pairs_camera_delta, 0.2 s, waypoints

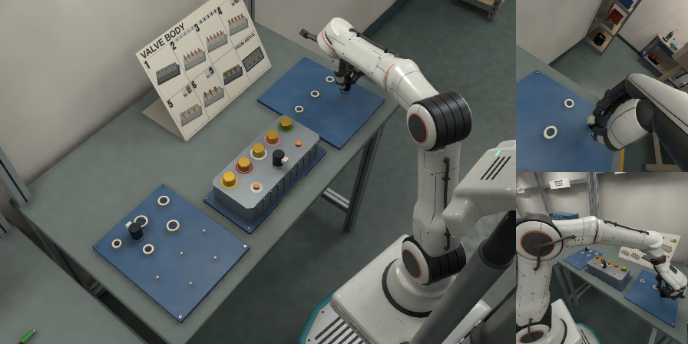R 273 -282 1616, 0 59 81, 65 -61 45, 21, tips 21 44 176, 35 86 179, 9 88 178, -14 60 80, -31 59 73. Base. Camera 1224, 0 -59 -81

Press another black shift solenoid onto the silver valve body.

position x=+0 y=+0 z=-1 rotation rx=+0.1 ry=+0.0 rz=+0.1 grip=-15 thumb thumb_x=+4 thumb_y=+31 thumb_z=-11 index index_x=-4 index_y=-18 index_z=-6 middle middle_x=+0 middle_y=-13 middle_z=-5 ring ring_x=+0 ring_y=+1 ring_z=-1 little little_x=+0 little_y=+1 little_z=-1 | base forward=+0 left=+0 turn_left=+0.0
